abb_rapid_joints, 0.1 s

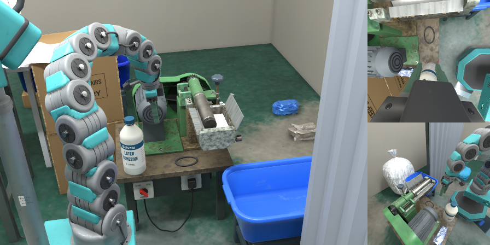R joints 39 2 -14 26 31 21 50, 462 -217 606, 14 -10 -99, -98 11 -15, 35. Torso joints 179. Camera -925 -144 1401, 85 -11 -51, -15 -99 -4
MoveAbsJ [39.2,1.8,-13.9,25.8,31.4,21.1,50.4], vmax, fine, tool0;
g_MoveTo 35.2;
Set_torso [178.8];

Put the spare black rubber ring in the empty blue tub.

MoveAbsJ [36.6,2.2,-10.0,28.0,25.0,16.3,34.6], vmax, fine, tool0;
